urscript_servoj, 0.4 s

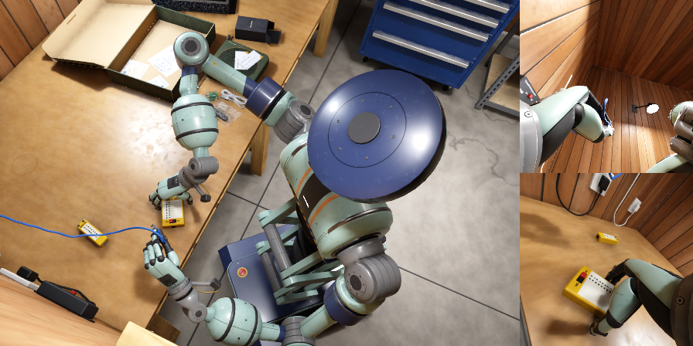R joints 117 52 -126 140 -130 77 -72, 443 -207 20, 2 -1 -100, 98 -22 2, 81, tips 15 -1 124, 24 94 125, 6 95 125, -10 40 66. L joints 25 10 -27 103 129 -33 -55, 499 -68 171, -1 -100 1, -45 0 -90, 0, tips 16 -38 124, 16 -56 125, 7 -45 63, -10 -43 55. Torso joints 335. Camera 406 316 1142, -20 -42 -88, -94 35 4
servoj([2.0446, 0.9046, -2.2073, 2.4512, -2.2773, 1.3417, -1.2487]) # right
rq_move(41) # right
set_thumb([0.015, -0.001, 0.124]) # right
set_index([0.024, 0.094, 0.125]) # right
set_middle([0.006, 0.095, 0.125]) # right
set_ring([-0.010, 0.040, 0.066]) # right
servoj([0.4315, 0.1753, -0.4766, 1.7969, 2.2530, -0.5789, -0.9538]) # left
rq_move(255) # left
set_thumb([0.016, -0.038, 0.124]) # left
set_index([0.016, -0.056, 0.125]) # left
set_middle([0.007, -0.045, 0.063]) # left
set_ring([-0.010, -0.043, 0.055]) # left
set_torso([0.335])

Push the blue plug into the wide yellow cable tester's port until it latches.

servoj([2.0313, 0.9004, -2.2105, 2.4485, -2.2930, 1.3406, -1.2406]) # right
rq_move(78) # right
set_thumb([0.015, 0.007, 0.124]) # right
set_index([0.024, 0.087, 0.125]) # right
set_middle([0.006, 0.087, 0.125]) # right
set_thumb([0.020, -0.065, 0.112]) # left
set_index([0.021, -0.029, 0.111]) # left
set_middle([0.006, -0.045, 0.063]) # left
